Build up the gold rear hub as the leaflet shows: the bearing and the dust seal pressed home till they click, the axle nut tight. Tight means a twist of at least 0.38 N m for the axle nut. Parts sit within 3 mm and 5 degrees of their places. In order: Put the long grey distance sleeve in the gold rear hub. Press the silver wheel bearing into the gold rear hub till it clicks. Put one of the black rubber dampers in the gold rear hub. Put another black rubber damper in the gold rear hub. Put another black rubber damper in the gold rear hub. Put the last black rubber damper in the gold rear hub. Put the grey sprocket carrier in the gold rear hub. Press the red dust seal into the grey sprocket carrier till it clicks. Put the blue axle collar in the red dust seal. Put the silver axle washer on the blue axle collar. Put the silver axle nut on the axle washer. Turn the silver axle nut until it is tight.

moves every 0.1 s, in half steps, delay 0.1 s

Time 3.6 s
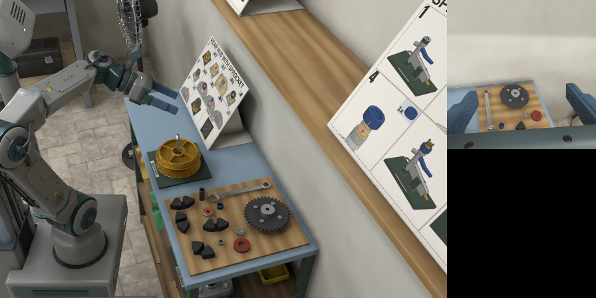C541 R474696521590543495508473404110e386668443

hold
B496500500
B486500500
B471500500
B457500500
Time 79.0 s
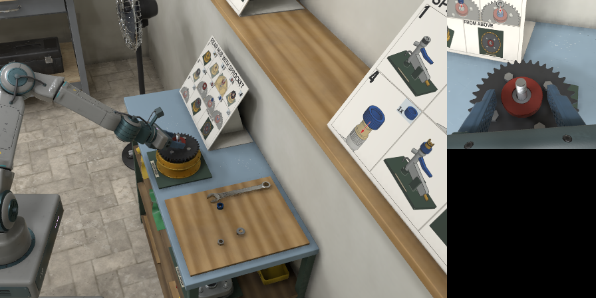C541 R467776574563561548561498421063e350698547

R485452464501508501500
R516468463501516501478
R543492458500526500500
R559512446500534500500
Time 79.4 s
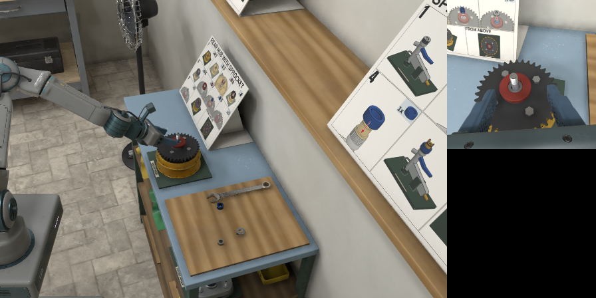C541 R466768567566561544556499417063e349692541

R565524437501538501500
R566524436501540501500
R565524434500540500500
R562524435500540500500
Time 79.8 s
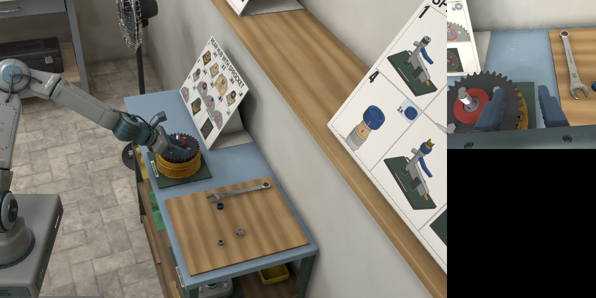C541 R479772554575561525532500405041e357695544

R562524435500540500500
R562524435500538500500
R563524433500538500500
R563526433500538500500
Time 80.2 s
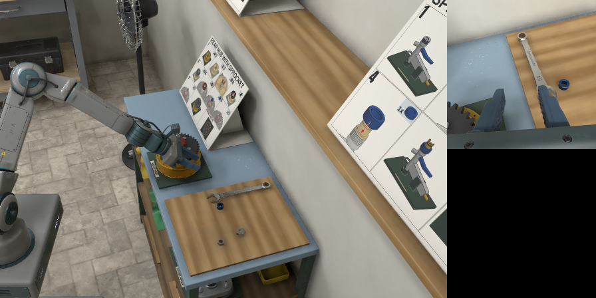C541 R491778541579561503505499400041e371696541

R562524435500540500500
R558526436500538500500
R549544445501534501500
R538566456501526501500
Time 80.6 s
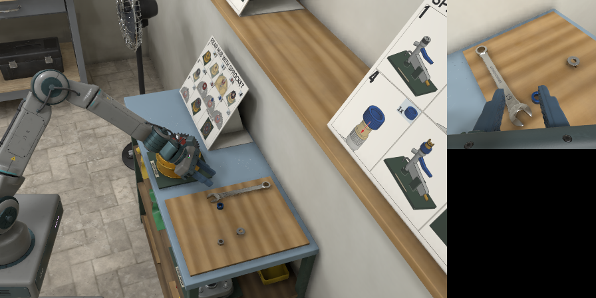C541 R504783528577562482478500403041e389695531

R522566477500514500500
R510548490500506500500
R500524500
hold
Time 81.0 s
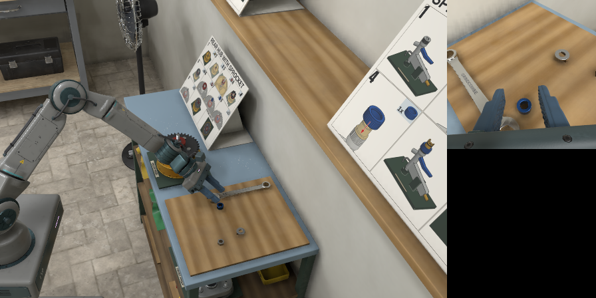C541 R508795523574562475468500405041e394704535

hold
hold
R507518496
R511534494
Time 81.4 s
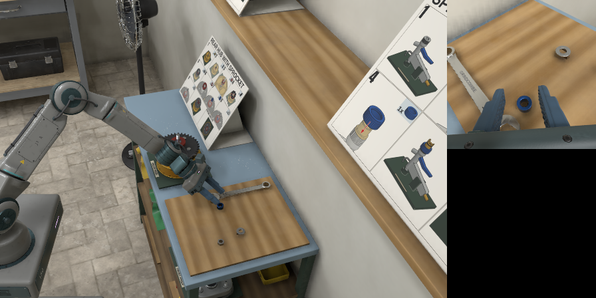C541 R508796523574562475468500405041e394705536

R510544495
R504536498
R500524500
hold
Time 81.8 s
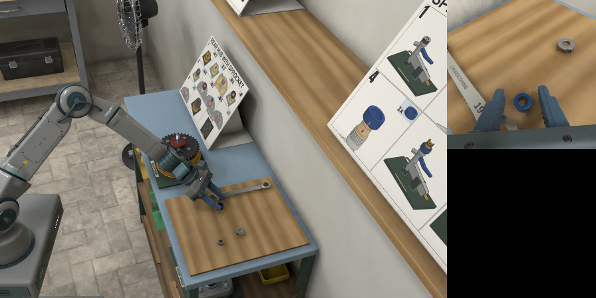C541 R509804522574562475468500405041e396712540

hold
hold
R500500500499500499460
hold
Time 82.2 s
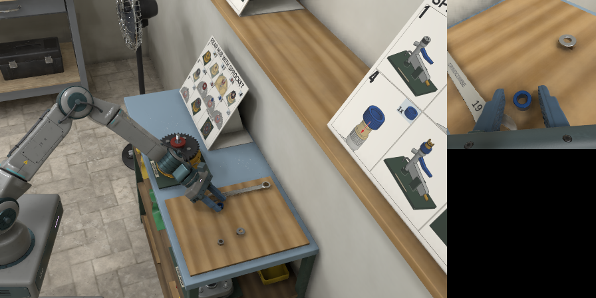C541 R509804522574562475468500405036e395713541

hold
hold
R500490500
R499470501
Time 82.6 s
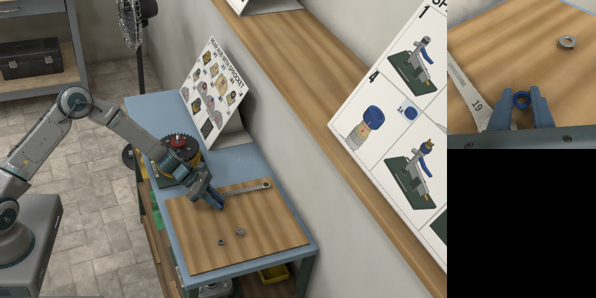C541 R509804522575562475468500405021e395713541

R493446507501496501500
R484424520501490501500
R469420539500482500500
R455428559500474500500
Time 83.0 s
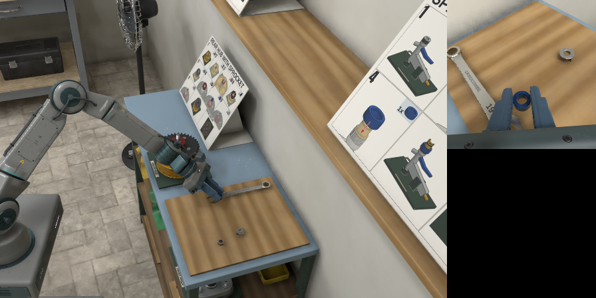C541 R506790527576562480475500403021e391700535

R447440574500468500500
R443448581500464500500
R442454582500464500500
R440454584500464500500
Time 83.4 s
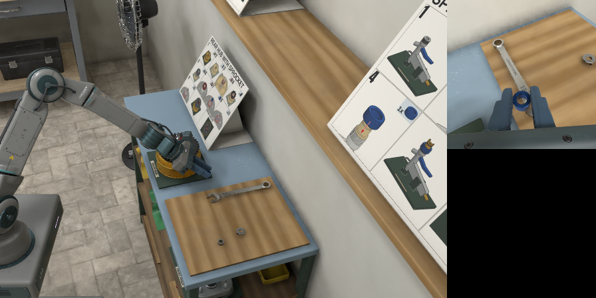C541 R495779543579562499499500400021e375693537

R442454582500464500500
R440454584500464500500
R440454584500464500500
R439454582500464500500
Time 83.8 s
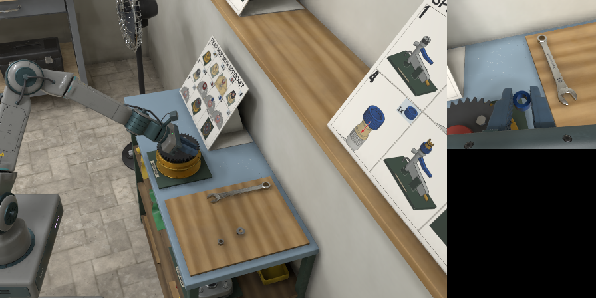C541 R483769560576562519524500403021e362688536

R440458578500464500500
R441468577500466500500e466480484
R455490559500474500500
R476516535500486500500
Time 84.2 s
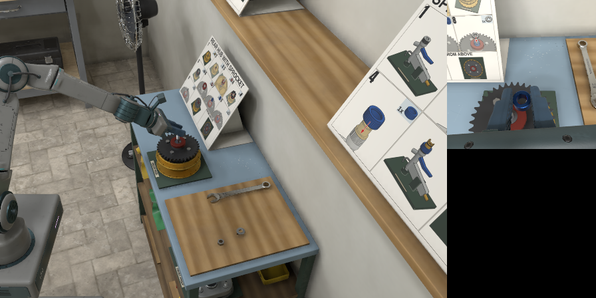C541 R471763575570562535545500411021e355684533

R493524513500494500500
hold
hold
R500500497
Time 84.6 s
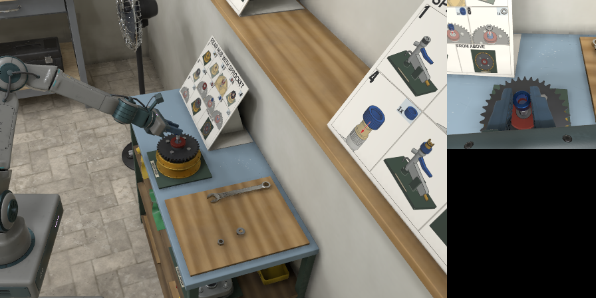C541 R470766577569562537548500412021e354687536

hold
hold
R500506500
R501514501501500499500
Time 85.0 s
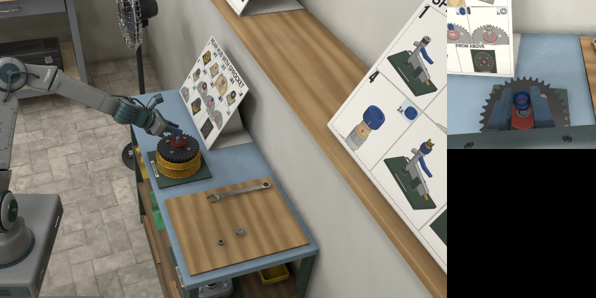C541 R470767576569562537547500412021e354687537

R501518501
R500518500
R500526497
R500534500
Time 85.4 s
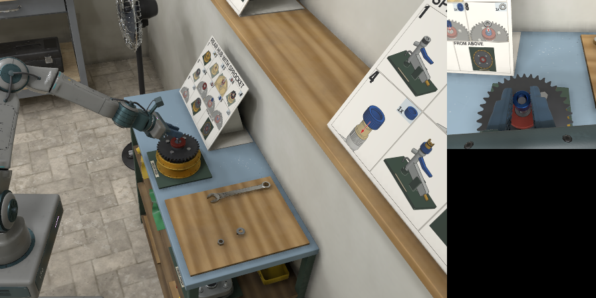C541 R470771576570561538548500412021e353692541

R500536500
R499528499
R500514497
hold
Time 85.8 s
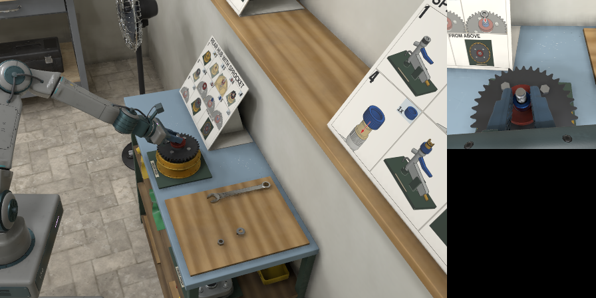C541 R470776577570561538547500412021e353697546

hold
R501502499500500500515
R500502500500500500511
hold
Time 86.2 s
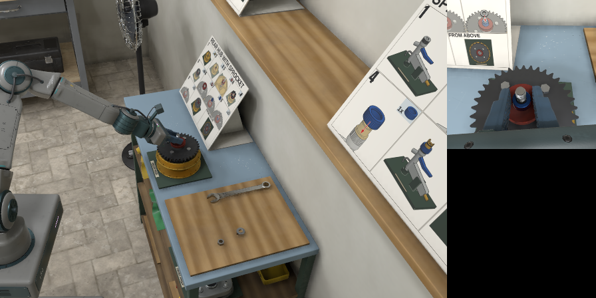C541 R470777576570561538547500412032e352697546

hold
hold
hold
R484488491
R468474478
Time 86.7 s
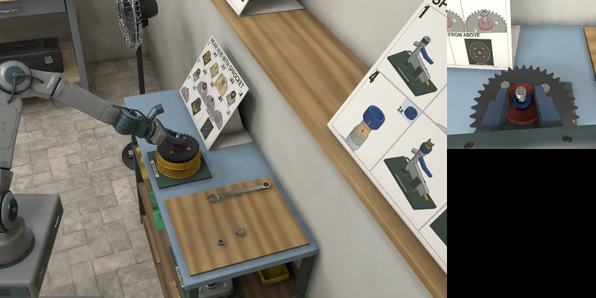C541 R470776576570561537547500412032e352696546

R464466463500502500500
R476472450501504501500
R514492433500506500500
R550510421500510500514
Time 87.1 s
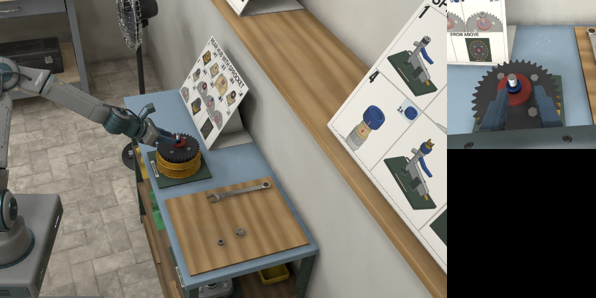C541 R465771567571561536546500411032e348690540

R574524413500512500500
R578526411500512500500
R575524409500512500500
R577522410500514500500
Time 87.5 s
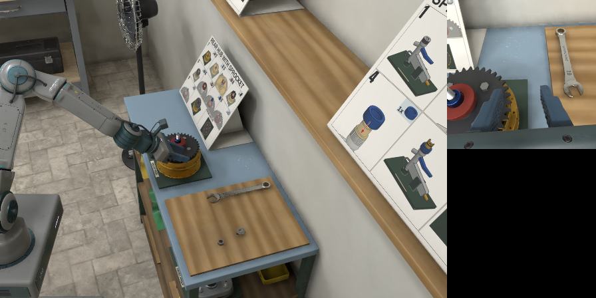C541 R480776549573561530538500407046e362696544

R577524410499514499500e578536508
R575524412499512499500e579540506
R574524410500512500500e582540498
R577522410500512500500e585536489
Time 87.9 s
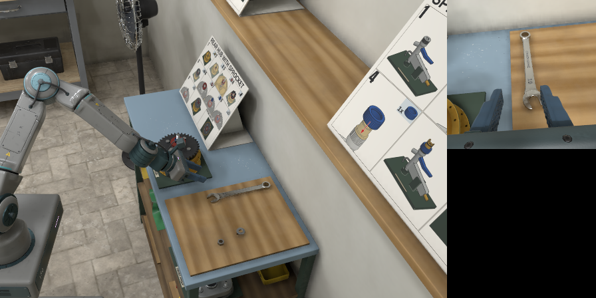C541 R496781530576561523529500404046e378703544

R575524409500512500500
R574524410500512497500
R574524410500512497500
R575524412499512499500
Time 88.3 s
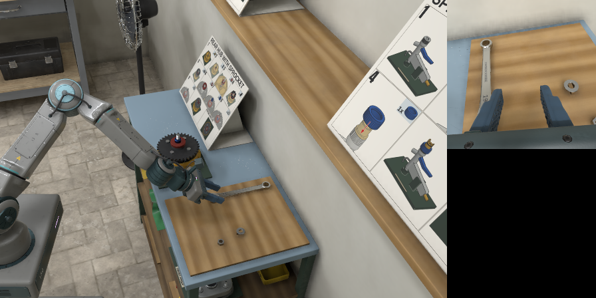C541 R511786512578560517521500402046e395710539

R571528416500512500500
R562534426500512500500
R540540452
R518540478
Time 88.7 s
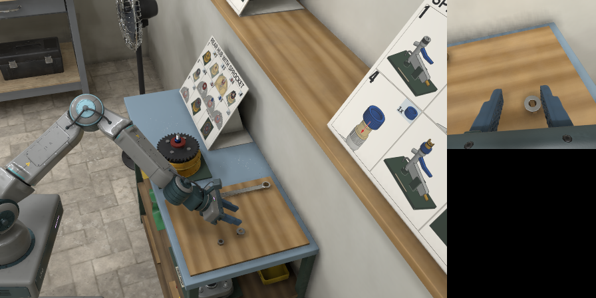C541 R523793497579560511514500401046e409718533

R504524496
R501508499
hold
hold
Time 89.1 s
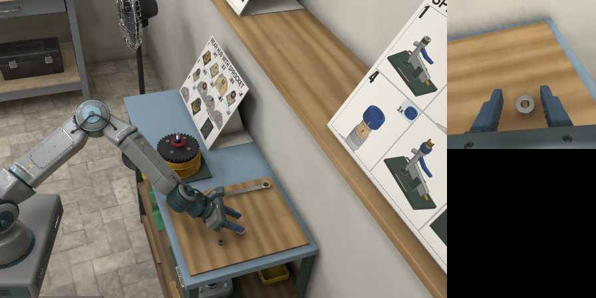C541 R524796496579560511514500401046e411721533

R506516497
R511534497e514532502
R511544497e516544507
R506538500e510534507
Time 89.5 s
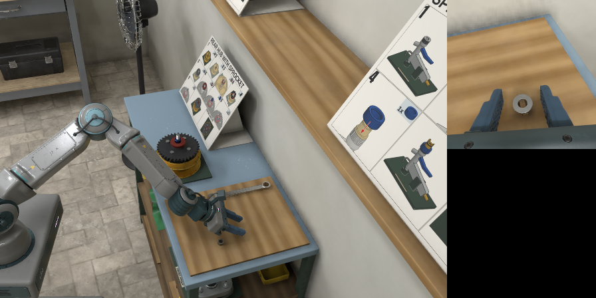C541 R526802496579560511514500401046e413726533

R500522500
hold
hold
hold
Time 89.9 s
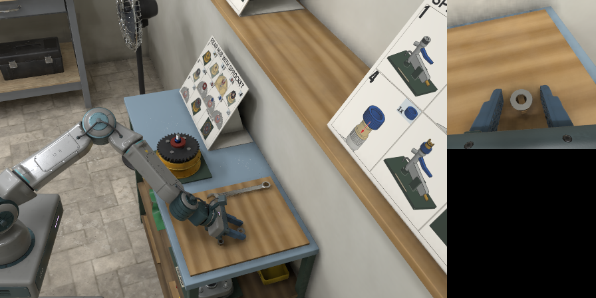C541 R526805496579560511514500401046e414729534

hold
R500500500500502500460
R500500500500502500460
R500500500500500500460
hold
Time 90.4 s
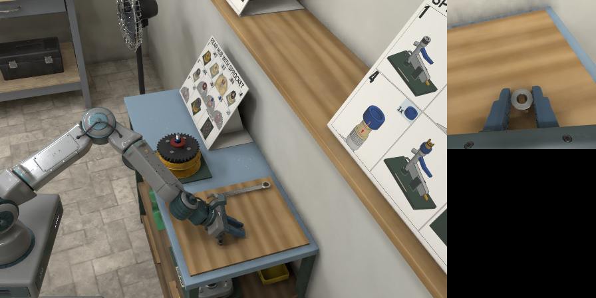C541 R526805496579560510513500401026e414728534

R499496499
R497478503
R492456512500498500500
R476442535500496500500
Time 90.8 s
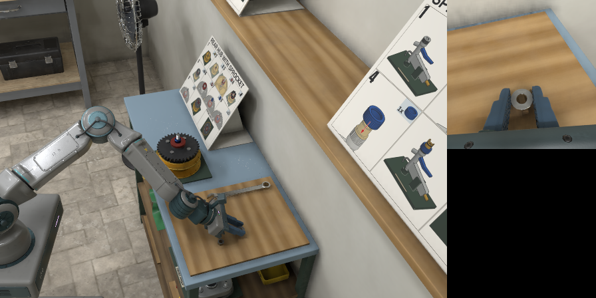C541 R525801497579560511514500401026e412725534

R456440561500492500500
R444446579500488500500
R440452587501488501500
R439456588501488501500e424454528
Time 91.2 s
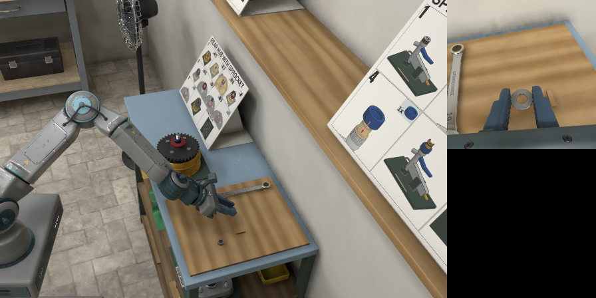C541 R515789511578560516521500402026e399713539

R437456590500488500500
R437456590500486500500
R439456591500486500500
R437456590500488500500
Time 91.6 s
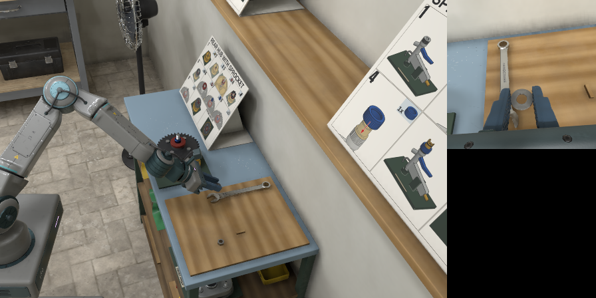C541 R503780530576560524530500405026e383704543

R437456590500488500500
R437456590501488501500
R439456588501486501500e432460488
R437458590500486500500e434462485
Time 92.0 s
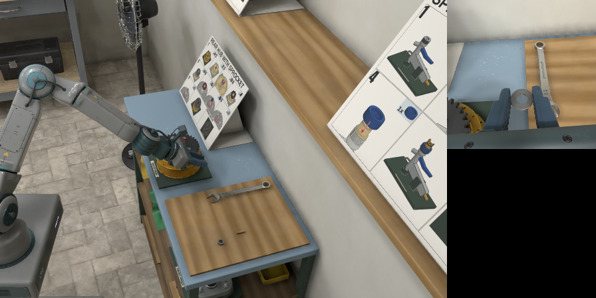C541 R490771548574560530538500407026e368695541

R437458590500488500500e439462481
R439456588500488500500e445460473
R439460588500488500500e453466472
R443484584500488500500e461484488
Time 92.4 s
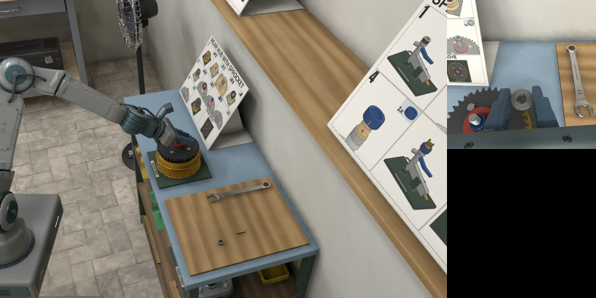C541 R477763566571560536546500411026e357687536

R451510572500488500500e469508512
R470534546
R488540522
R500526503
